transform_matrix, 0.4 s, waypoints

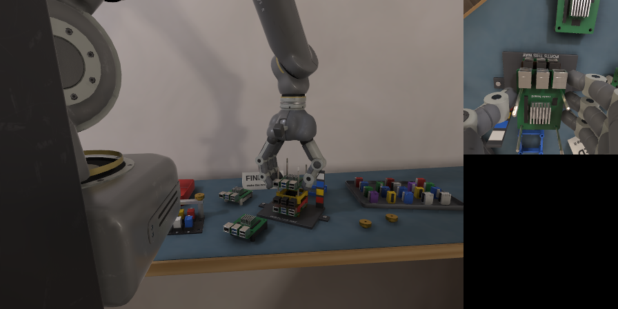R 427 -306 97, 1 3 -100, 51 86 3, 60, tips 0 -42 176, 30 41 178, 0 41 178, -30 41 178. Base. Camera -194 -197 310, 97 5 -23, 5 -100 -4
matrix: -0.862 0.507 0.014 0.427 0.507 0.861 0.026 -0.306 0.001 0.029 -1.000 0.097; gripper: 0.060; thumb: 0.000 -0.042 0.176; index: 0.030 0.041 0.178; middle: 0.000 0.041 0.178; ring: -0.030 0.041 0.178
base: 0.000 0.000 0.000

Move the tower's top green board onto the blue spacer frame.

matrix: -0.862 0.507 0.012 0.427 0.507 0.861 0.027 -0.306 0.003 0.029 -1.000 0.135; gripper: 0.045; thumb: 0.000 -0.036 0.175; index: 0.030 0.037 0.177; middle: 0.000 0.037 0.177; ring: -0.030 0.037 0.177
